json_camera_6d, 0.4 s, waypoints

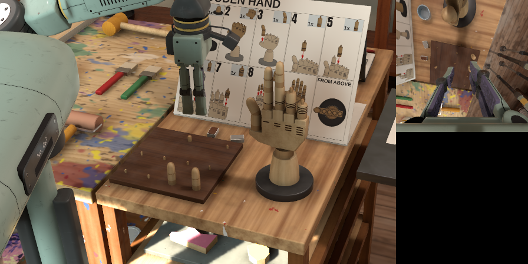R -2 -61 1258, 6 84 53, -23 53 -81, 34. Base. Camera 799, -6 -85 -53
{"arm": {"position": [-0.002, -0.061, 1.258], "rotation": [0.972, 0.071, -0.225, -0.228, 0.533, -0.815], "gripper": 0.034}, "base": [0.000, 0.000, 0.000]}

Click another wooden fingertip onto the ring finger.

{"arm": {"position": [-0.057, 0.048, 1.302], "rotation": [0.972, 0.074, -0.223, -0.228, 0.526, -0.819], "gripper": 0.034}, "base": [0.000, 0.000, 0.000]}
